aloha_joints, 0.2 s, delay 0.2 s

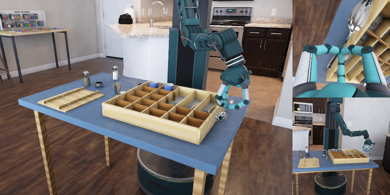R joints -42 27 74 20 -75 132, 438 342 84, 9 -14 -99, -5 -99 13, 5, tips 0 -15 136, 7 4 136, -8 5 136. Torso joints 695. Base. Camera 1242 458 415, -81 -45 -36, -49 87 1
[-0.735, 0.477, 1.298, 0.347, -1.317, 2.304, 0.03, 0.000, -0.015, 0.136, 0.007, 0.004, 0.136, -0.008, 0.005, 0.136, 0.695, 0.000, 0.000, 0.000]

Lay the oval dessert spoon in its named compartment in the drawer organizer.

[-0.500, 0.217, 1.767, 0.576, -1.614, 2.278, 0.00, 0.000, -0.011, 0.134, 0.003, 0.002, 0.132, -0.004, 0.002, 0.133, 0.695, 0.000, 0.000, 0.000]
